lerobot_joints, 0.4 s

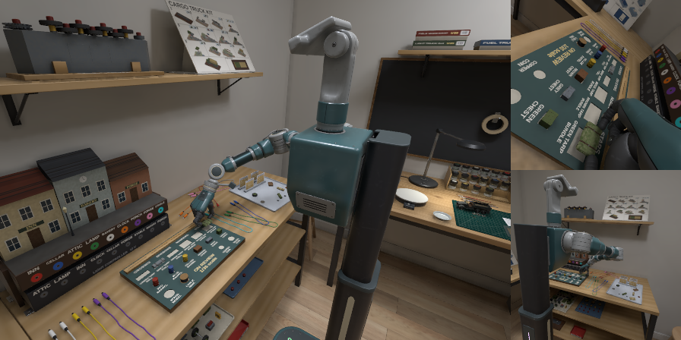R joints 72 32 -99 84 106 -43 -52, 518 8 40, 0 0 -100, 0 100 0, 24, tips 17 20 106, 17 73 107, 7 45 64, -10 42 57, -22 42 52. Torso joints 745. Base. Camera -118 651 680, 48 -78 -40, -85 -53 2
{"j1.pos": 71.7, "j2.pos": 32.2, "j3.pos": -98.7, "j4.pos": 83.8, "j5.pos": 105.7, "j6.pos": -42.7, "j7.pos": -51.7, "grip.pos": 24, "thumb_x.pos": 16.8, "thumb_y.pos": 20.2, "thumb_z.pos": 106.5, "index_x.pos": 17.0, "index_y.pos": 72.8, "index_z.pos": 107.3, "middle_x.pos": 6.6, "middle_y.pos": 44.7, "middle_z.pos": 63.9, "ring_x.pos": -10.4, "ring_y.pos": 42.0, "ring_z.pos": 56.5, "little_x.pos": -21.8, "little_y.pos": 41.6, "little_z.pos": 51.6, "t1.pos": 744.7, "forward.pos": 0.0, "left.pos": 0.0, "turn_left.pos": 0.0}

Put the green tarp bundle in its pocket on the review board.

{"j1.pos": 71.0, "j2.pos": 31.8, "j3.pos": -99.0, "j4.pos": 83.0, "j5.pos": 105.7, "j6.pos": -42.0, "j7.pos": -52.4, "grip.pos": 9, "thumb_x.pos": 16.1, "thumb_y.pos": 23.2, "thumb_z.pos": 105.8, "index_x.pos": 17.6, "index_y.pos": 68.6, "index_z.pos": 106.2, "middle_x.pos": 6.6, "middle_y.pos": 44.8, "middle_z.pos": 63.9, "ring_x.pos": -10.6, "ring_y.pos": 42.2, "ring_z.pos": 56.3, "little_x.pos": -21.1, "little_y.pos": 40.9, "little_z.pos": 52.2, "t1.pos": 744.4, "forward.pos": -0.1, "left.pos": 0.0, "turn_left.pos": 0.0}
